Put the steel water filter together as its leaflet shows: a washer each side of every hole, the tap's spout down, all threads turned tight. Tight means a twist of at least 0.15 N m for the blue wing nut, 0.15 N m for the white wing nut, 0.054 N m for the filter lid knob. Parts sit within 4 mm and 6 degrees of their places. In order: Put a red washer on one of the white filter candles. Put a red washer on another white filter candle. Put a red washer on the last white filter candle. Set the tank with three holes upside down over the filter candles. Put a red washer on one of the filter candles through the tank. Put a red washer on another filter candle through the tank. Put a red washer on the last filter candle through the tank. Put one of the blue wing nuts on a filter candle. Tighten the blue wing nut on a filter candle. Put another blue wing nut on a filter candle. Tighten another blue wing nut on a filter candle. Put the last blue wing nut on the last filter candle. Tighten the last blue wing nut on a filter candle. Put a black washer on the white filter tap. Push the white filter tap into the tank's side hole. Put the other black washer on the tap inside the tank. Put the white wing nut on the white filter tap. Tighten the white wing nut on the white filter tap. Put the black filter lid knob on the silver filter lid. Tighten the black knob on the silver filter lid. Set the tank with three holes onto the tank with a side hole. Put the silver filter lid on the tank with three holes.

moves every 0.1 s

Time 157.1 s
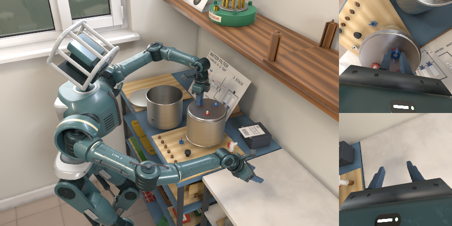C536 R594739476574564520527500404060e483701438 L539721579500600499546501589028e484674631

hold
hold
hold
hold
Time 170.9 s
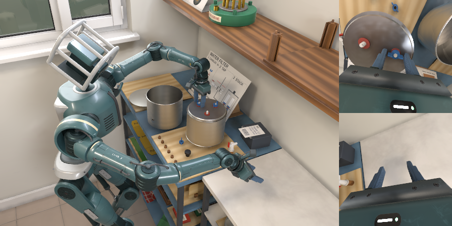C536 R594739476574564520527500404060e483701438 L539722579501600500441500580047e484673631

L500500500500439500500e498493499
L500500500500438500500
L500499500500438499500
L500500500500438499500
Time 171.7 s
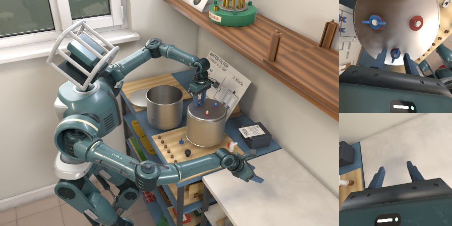C536 R594739476574564520527500404060e483701438 L539722579501600500434500425047e483669630

L500500500499438500500e498492498
L500500500499439500500
L500500500500439500500
L500500500501439500500
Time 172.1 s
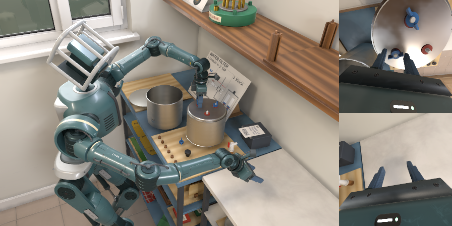C536 R594739476574564520527500404060e483701438 L539722579500600499505499400047e482666629

L500499500500438499500e498489496
L500500500500438499500
L500500500500438500500
L500500500500438500500
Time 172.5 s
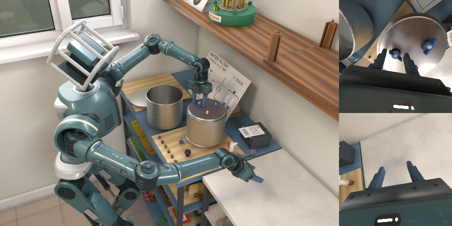C536 R594739476574564520527500404060e483701438 L539722579500600500587500451047e481662628

L500500500500438500500
L499500499500439500500e497489495
L500500500500438500500
L500499500500442500467
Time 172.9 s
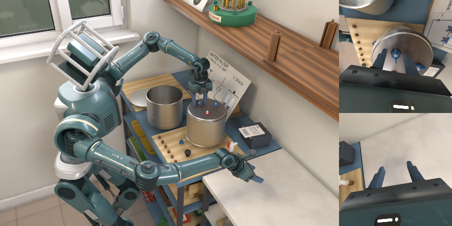C536 R594739476574564520527500404060e483701438 L539722579500600500593500537045e481658626

L500500500500463500500
L500500500500486500500
hold
hold
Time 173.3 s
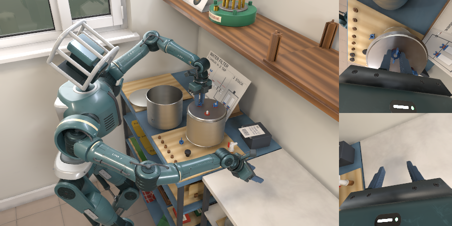C536 R594739476574564520527500404060e483701438 L539722579500600500582500557023e480657625

hold
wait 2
L500500500500524500500
L500500500500549500500
L500500500500560500500
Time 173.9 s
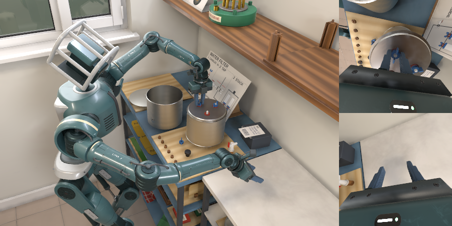C536 R594739476574564520527500404060e483701438 L539722579500600500593500537023e481659626

L500500500500560500500
L500500500500560500500e501506503
L500500500500560500500
L500500500500560500500
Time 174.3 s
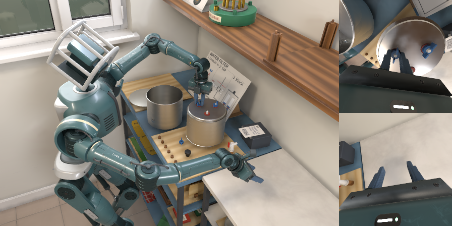C536 R594739476574564520527500404060e483701438 L539722579500600500582499443023e481662628

L500500500500560501500
L500500500500561501500
L500500500500561500500
L500500500500560500500e501505502
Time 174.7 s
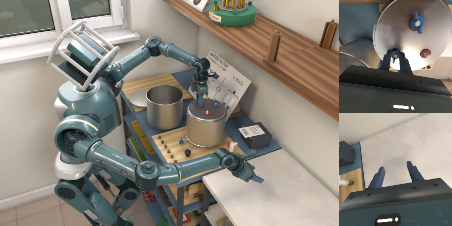C536 R594739476574564520527500404060e483701438 L539722579500600500520500402023e482666629

L500500500500560500500
L500500500500561500500
L500500500500560500500
L500500500500560500500
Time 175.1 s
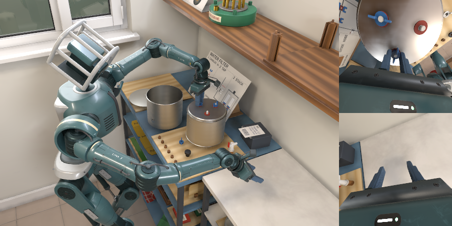C536 R594739476574564520527500404060e483701438 L539722579500600499430500429023e483669630

L500500500500561500500e502504500
L500500500500561500500
L500500500501560500500
L500500500501560500500
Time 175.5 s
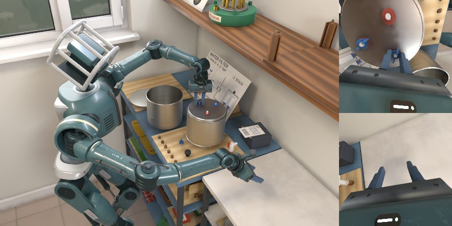C536 R594739476574564520527500404060e483701438 L539722579501600500400501509023e484671631

L500500500500560501500
L500500500500561501500e501503500
L500500500500560501500
L500500500500560500500
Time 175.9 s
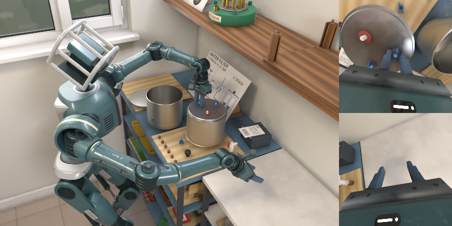C536 R594739476574564520527500404060e483701438 L539722579500600500442500581024e484673631

L499500500500557500500
L500500500500537500500
hold
L500500500500504500500
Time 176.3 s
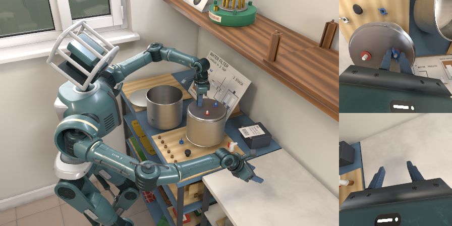C536 R594739476574564520527500404060e483701438 L539722579500600499491501600023e484675631

hold
hold
L500500500500520500500
L500500500500537500500
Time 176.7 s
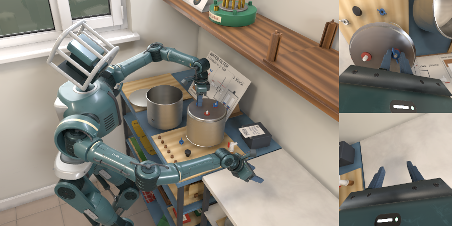C536 R594739476574564520527500404060e483701438 L539722579500600499502501600023e484675631

L500500500500530500500e501500499
hold
L500500500501504500500
hold
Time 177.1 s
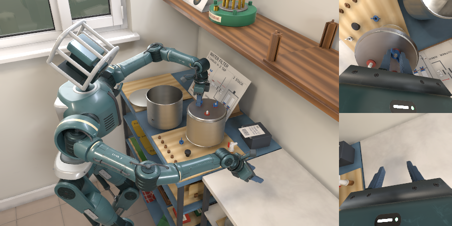C536 R594739476574564520527500404060e483701438 L539722579500600499527500596024e484675631

hold
L500500500500501500517
hold
hold
